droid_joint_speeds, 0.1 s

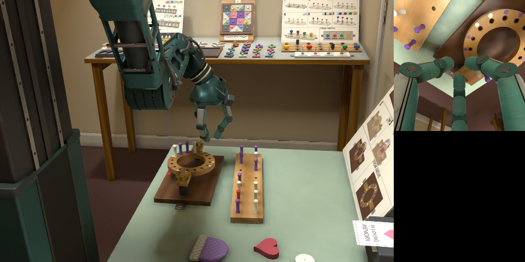R joints -91 21 79 -39 -89 -106, 138 435 110, 0 0 -100, -97 -24 0, 19, tips 0 -18 153, 15 9 152, -16 9 152. Torso joints 805. Base. Camera 336 -643 595, -19 90 -40, 98 19 -5

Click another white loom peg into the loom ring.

[0.46, 0.31, -0.67, -0.02, 0.28, 0.15, 0.87, 0.000, 0.000, 0.000, 0.000, 0.000, 0.000, 0.000, 0.000, 0.000, 0.000, 0.000, 0.000, 0.00]
